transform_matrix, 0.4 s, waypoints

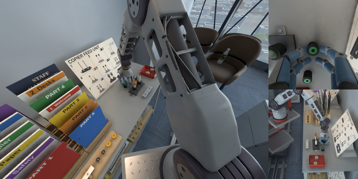R 885 144 24, 1 1 -100, 64 77 1, 27, tips 18 -22 146, 18 21 146, -18 13 143, -18 -13 143. Head -9 47. Camera 307 177 574, 67 -11 -73, -16 -99 0
matrix: -0.769 0.640 0.011 0.885 0.640 0.769 0.006 0.144 -0.005 0.012 -1.000 0.024; gripper: 0.027; thumb: 0.018 -0.022 0.146; index: 0.018 0.021 0.146; middle: -0.018 0.013 0.143; ring: -0.018 -0.013 0.143
head: -0.162 0.825

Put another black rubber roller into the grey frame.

matrix: -0.769 0.640 0.011 0.885 0.640 0.769 0.006 0.144 -0.005 0.012 -1.000 0.036; gripper: 0.011; thumb: 0.019 -0.008 0.142; index: 0.018 0.001 0.140; middle: -0.018 0.004 0.141; ring: -0.018 -0.004 0.141
head: -0.164 0.824
